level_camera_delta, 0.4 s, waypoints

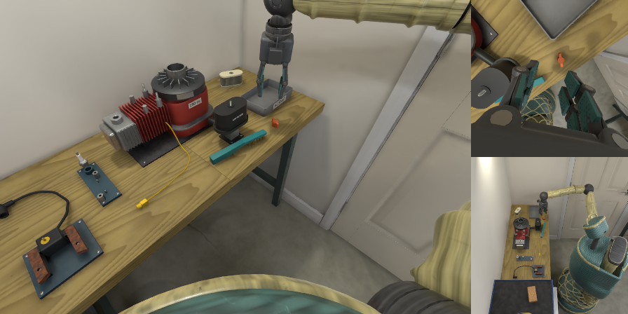R 105 352 618, 0 100 1, 99 0 -15, 46. Base. Camera 502, 0 72 69, 100 0 0

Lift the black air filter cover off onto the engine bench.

R412489466499553500536 B500500500
